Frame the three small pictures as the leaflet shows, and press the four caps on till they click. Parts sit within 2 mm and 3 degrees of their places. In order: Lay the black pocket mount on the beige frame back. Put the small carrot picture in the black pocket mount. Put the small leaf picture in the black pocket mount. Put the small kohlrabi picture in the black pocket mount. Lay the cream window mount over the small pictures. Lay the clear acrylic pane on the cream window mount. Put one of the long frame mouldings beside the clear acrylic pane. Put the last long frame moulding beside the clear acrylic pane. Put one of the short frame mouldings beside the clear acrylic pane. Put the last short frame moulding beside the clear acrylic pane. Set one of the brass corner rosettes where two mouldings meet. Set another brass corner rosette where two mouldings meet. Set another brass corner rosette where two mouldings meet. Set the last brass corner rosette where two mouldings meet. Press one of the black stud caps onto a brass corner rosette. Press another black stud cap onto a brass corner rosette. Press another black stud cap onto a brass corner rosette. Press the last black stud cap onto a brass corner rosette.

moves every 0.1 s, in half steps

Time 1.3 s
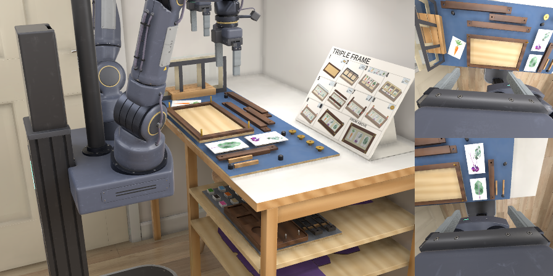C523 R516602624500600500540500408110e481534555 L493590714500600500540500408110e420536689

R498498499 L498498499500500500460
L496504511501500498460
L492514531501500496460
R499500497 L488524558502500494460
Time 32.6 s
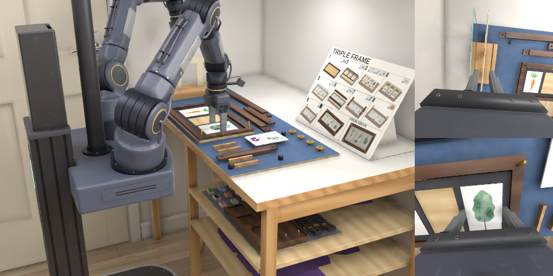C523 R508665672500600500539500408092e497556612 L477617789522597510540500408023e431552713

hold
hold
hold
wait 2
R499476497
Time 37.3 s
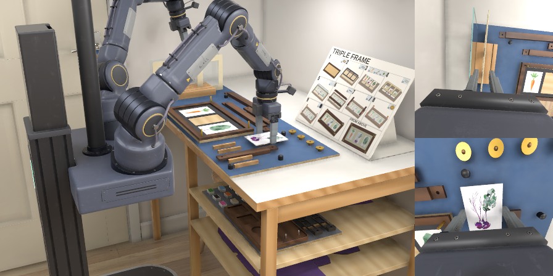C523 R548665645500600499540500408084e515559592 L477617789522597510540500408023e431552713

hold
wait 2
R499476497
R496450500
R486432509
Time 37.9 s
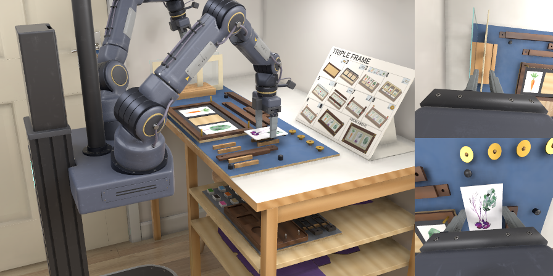C523 R547659645500600500540500408084e513556591 L477617789522597510540500408023e431552713

R471428523
R451454547
R433486566
R426504572
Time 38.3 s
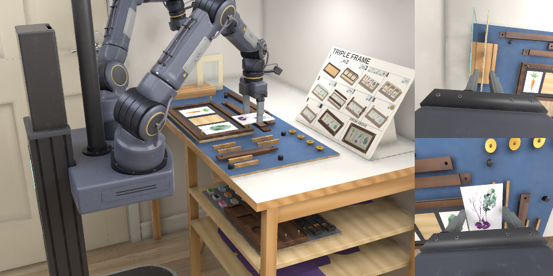C523 R536651657500600499540499408084e507553594 L477617790522597510540500408023e431552713

R425504573
R425502573
R425502575e477516553
R428502572
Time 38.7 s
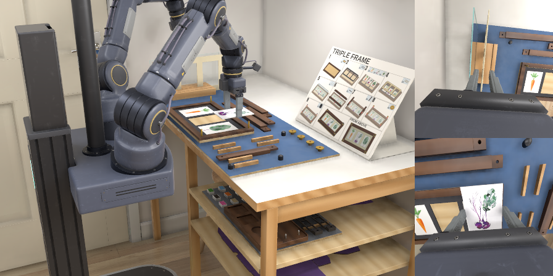C523 R519652674500600499540499408084e501555606 L477617790522597510540500408023e431552713

R426502572
R423502575
R429504571
R436506563
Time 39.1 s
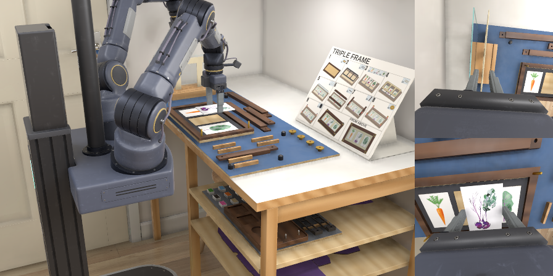C523 R504653690500600499540499408084e494560619 L477617790522597510540500408023e431552712

R450512549
R470526527
R488538508
R497540501
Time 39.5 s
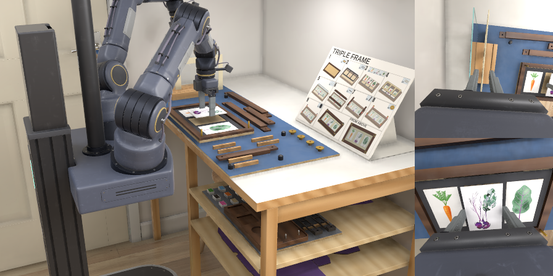C523 R498660695500600499540499408084e490565625 L477617789522597510540500408023e431552712

R499534497
R499518497
hold
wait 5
R497506497
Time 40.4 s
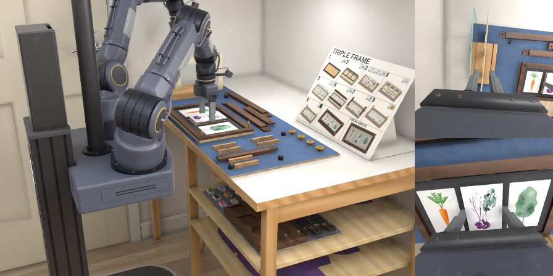C523 R498663695500600499540499408084e490567627 L477617790522597510540500408023e431552712

R497512497
R497510497
hold
hold
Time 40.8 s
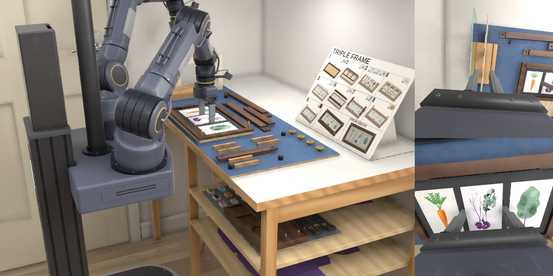C523 R498665695500600499540499408084e490568627 L477617790522597510540500408023e431552713

R499498497502502501510
R499498497502500501508
R499498497500500500500
hold
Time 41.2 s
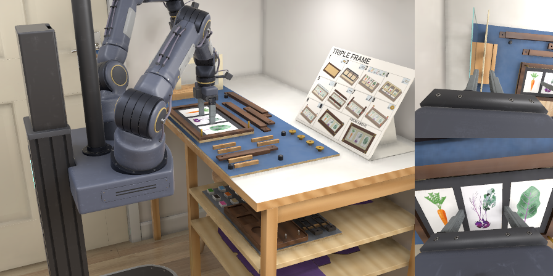C523 R498665695500600500540500408092e491567627 L477617789522597510540500408023e431552713

hold
hold
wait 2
R499474497 L499510497
R500446496 L499522497
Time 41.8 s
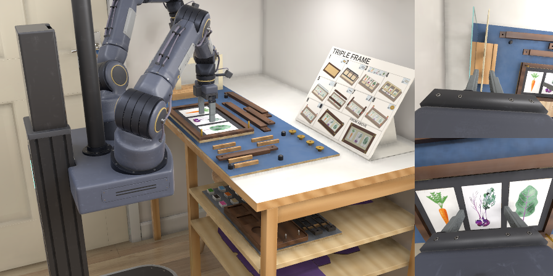C523 R498662695500600500540500408092e490567627 L477619789522597510540500408023e431552713

R504422480 L499524497
R510416459 L499518497
R520442428 L499510497
R528476403
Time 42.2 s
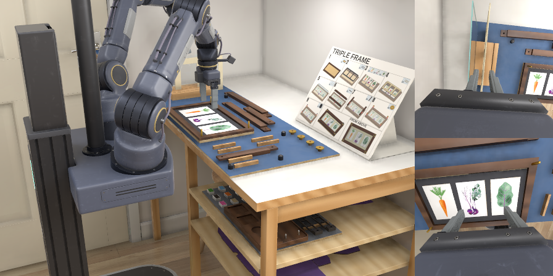C523 R501648684500600500540500408092e491556616 L477623790522597510540500408023e431553713

R533492395e525456422
R533494390e524460419 L499498497
R531496390
R531496390
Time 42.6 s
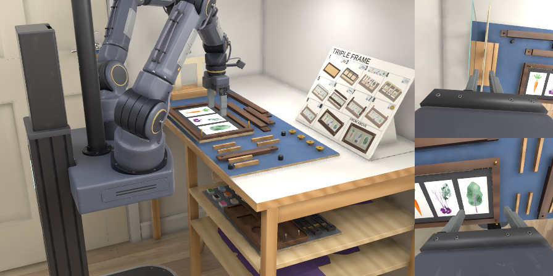C523 R508647661500600500540500408092e495546598 L477623790522597510540500408023e431553713

R531496390
R532496392
R532496392
R532496392
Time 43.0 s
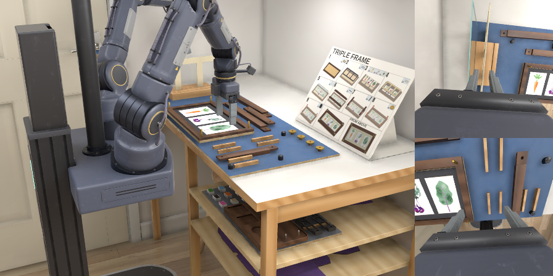C523 R516647637500600500540500408092e495540581 L477623790522597510540500408023e432553713

R532496392
R531496392
R531496392
R532496392
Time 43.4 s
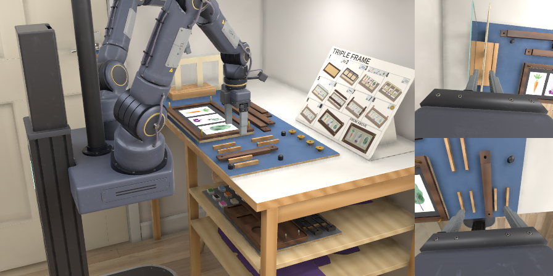C523 R523646614500600500540500408092e492537564 L477623790522597510540500408023e432553714

R532496392
R531496392
R531496390
R533496390
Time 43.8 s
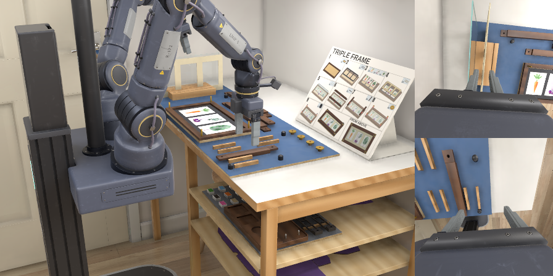C523 R530645591500600500540501408092e486536551 L477623790522597510540500408023e432553714

R532496394
R532496392
R532496392
R532496392
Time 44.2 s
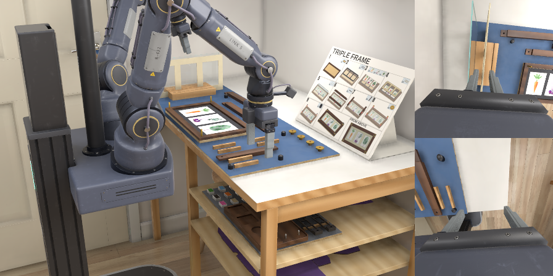C523 R536645570500600500540500408092e482536544 L477623790522597510540500408023e432553714

R532496394
R531496396
R529496400
R524498413
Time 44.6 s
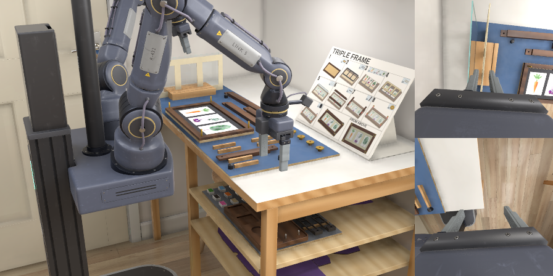C523 R544644545500600500540500408092e482537542 L477623789522597510540500408023e432553714

R520498428
R514498449
R507498471
hold
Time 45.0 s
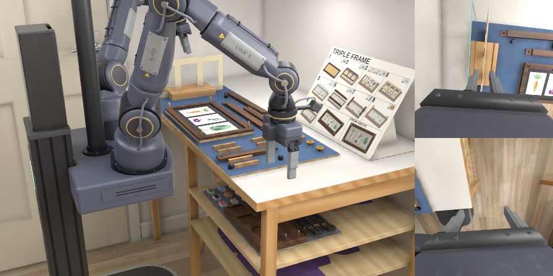C523 R547644536500600500540500408092e484538541 L477623789522597510540500408023e432553714

hold
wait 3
L498498499
hold
hold
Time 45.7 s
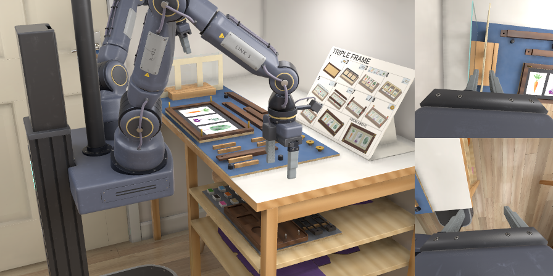C523 R547644537500600500540500408092e484538541 L477623790522597510540500408023e432553714

L500514500
L500528500
L500534500
L499534497
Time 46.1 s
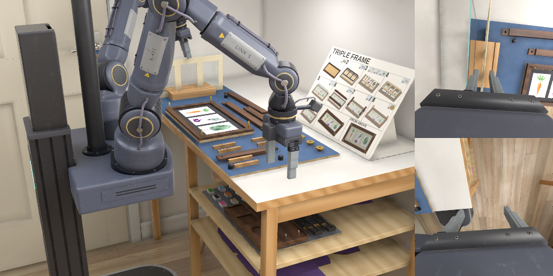C523 R547644537500600500540500408092e484538541 L477629790522597510540500408023e432554715

L499530497
L498526499
L498514499
hold
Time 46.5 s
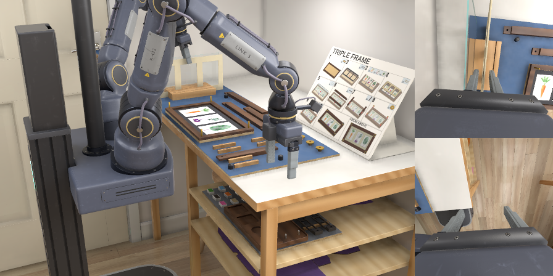C523 R547644537500600500540500408092e484538541 L477634790522597510540500408023e432555716

hold
L499498497500500500476
hold
hold
L498498499
